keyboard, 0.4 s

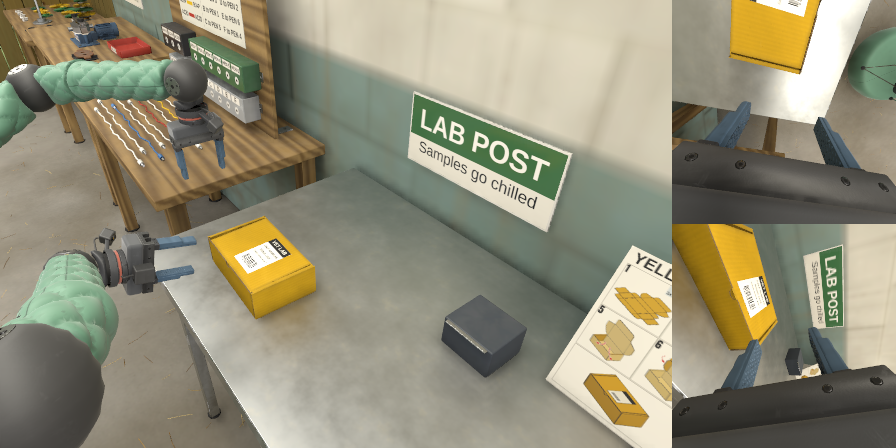R -305 599 723, 80 26 54, 22 -97 15, 60. L -319 534 969, 0 100 0, -83 0 -56, 80. Base. Camera 787, -1 59 81, 100 1 0

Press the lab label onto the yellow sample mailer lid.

esc
